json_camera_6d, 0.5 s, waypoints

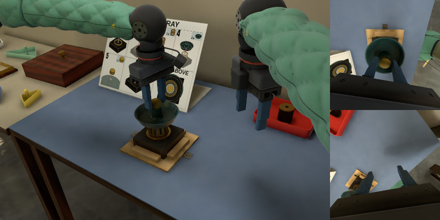R 186 10 638, 7 83 55, 31 51 -80, 68. L -26 -25 793, 6 83 55, -73 42 -54, 38. Base. Camera 570, -7 -83 -55
{"right": {"position": [0.186, 0.010, 0.638], "rotation": [0.947, -0.228, 0.225, 0.313, 0.506, -0.804], "gripper": 0.068}, "left": {"position": [-0.026, -0.025, 0.793], "rotation": [0.681, 0.367, -0.634, -0.730, 0.416, -0.543], "gripper": 0.038}, "base": [0.000, 0.000, 0.000]}

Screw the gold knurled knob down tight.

{"right": {"position": [0.186, 0.010, 0.639], "rotation": [0.947, -0.228, 0.225, 0.313, 0.506, -0.804], "gripper": 0.068}, "left": {"position": [-0.026, -0.025, 0.793], "rotation": [0.958, -0.206, 0.201, 0.281, 0.516, -0.809], "gripper": 0.038}, "base": [0.000, 0.000, 0.000]}
